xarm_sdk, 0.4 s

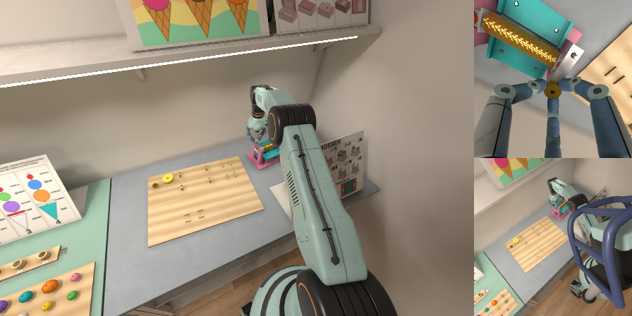R 656 -200 141, 0 0 -100, -8 100 0, 21, tips 0 -19 146, 16 9 146, -15 9 145. Base. Camera 42 177 754, 63 -28 -72, -40 -91 0
arm.set_servo_cartesian([655.6, -200.3, 141.3, -179.9, 0.1, -175.5])
arm.set_gripper_position(123)
arm.move_thumb(0.0, -18.9, 145.5)
arm.move_index(16.1, 8.7, 145.6)
arm.move_middle(-15.1, 9.1, 145.1)
base.move(0.0, 0.0, 0.0)

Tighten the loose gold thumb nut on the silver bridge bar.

arm.set_servo_cartesian([655.4, -200.3, 142.2, -179.9, 0.2, -224.5])
arm.set_gripper_position(32)
arm.move_thumb(0.0, -6.1, 139.7)
arm.move_index(-1.2, -1.3, 135.6)
arm.move_middle(-0.1, -0.9, 136.1)
